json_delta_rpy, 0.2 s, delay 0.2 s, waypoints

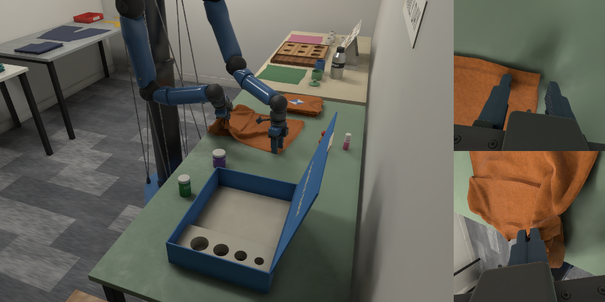R 345 56 125, -26 56 -79, 49 -63 -61, 4. L 597 129 24, 5 1 -100, 21 -98 0, 46. Base. Camera 1386 -949 881, -60 58 -55, 70 72 -1

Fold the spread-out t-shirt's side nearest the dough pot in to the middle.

{"right": {"position": {"x": 0.1, "y": -0.1, "z": -0.2}, "grip": 0.06}, "left": {"position": {"x": 0.0, "y": 0.0, "z": -12.0}, "rotation": {"roll": 0.0, "pitch": -0.2, "yaw": 0.0}}, "base": {"forward": -0.1, "left": -0.1, "turn_left": 0.0}}
